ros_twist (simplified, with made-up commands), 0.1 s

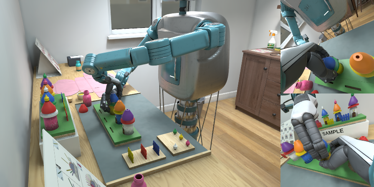R 493 82 60, 0 87 -50, 100 0 0, 37, tips 16 20 124, 21 72 125, 4 73 124. L 489 85 107, -2 -1 -100, 83 56 -3, 58, tips 16 -9 125, 21 -82 126, 4 -82 125. Base. Camera 753 1012 520, -37 -85 -37, -92 40 -1

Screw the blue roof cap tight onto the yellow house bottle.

right_twist: {linear: {x: 0.000, y: 0.000, z: 0.000}, angular: {x: 0.00, y: 0.00, z: 0.00}}
right_gripper: {position: 0.022}
right_thumb: {thumb_x: 0.000, thumb_y: 0.000, thumb_z: 0.000}
right_index: {index_x: 0.000, index_y: 0.000, index_z: 0.000}
right_middle: {middle_x: 0.000, middle_y: 0.000, middle_z: 0.000}
left_twist: {linear: {x: 0.000, y: 0.000, z: 0.000}, angular: {x: -0.05, y: -0.06, z: 2.13}}
left_gripper: {position: 0.058}
left_thumb: {thumb_x: 0.000, thumb_y: 0.000, thumb_z: 0.000}
left_index: {index_x: 0.000, index_y: 0.000, index_z: 0.000}
left_middle: {middle_x: 0.000, middle_y: 0.000, middle_z: 0.000}
cmd_vel: {linear: {x: 0.000, y: 0.000}, angular: {z: 0.00}}
